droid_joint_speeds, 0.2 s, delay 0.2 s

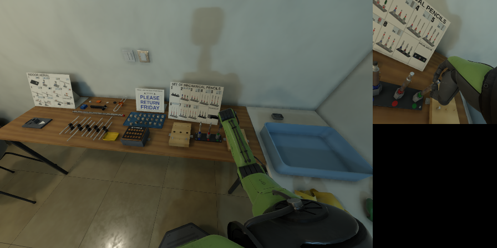R joints 27 25 81 -74 35, 613 -412 142, 6 -6 -100, 77 -63 8, 0, tips 18 36 106, 21 53 108, 7 45 63, -10 43 56. Torso joints 760. Base. Head -17 45. Camera 128 -24 737, 67 -20 -71, -29 -96 0

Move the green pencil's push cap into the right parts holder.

[0.01, 0.00, 0.03, -0.04, 0.01, 1.00, 0.000, 0.000, 0.000, 0.000, 0.000, 0.000, 0.000, 0.000, 0.000, 0.000, 0.000, 0.000, 0.000, 0.000, 0.000, 0.00, 0.00, 0.00]
